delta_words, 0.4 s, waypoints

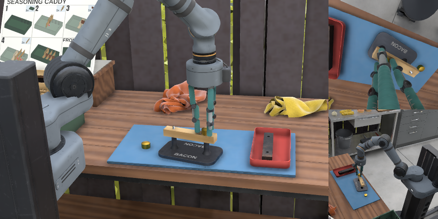R 91 572 1260, 0 100 -1, -66 0 -75, 34. Camera 674, -2 37 93, 100 5 0

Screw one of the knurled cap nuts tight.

R right 0 ccw 53
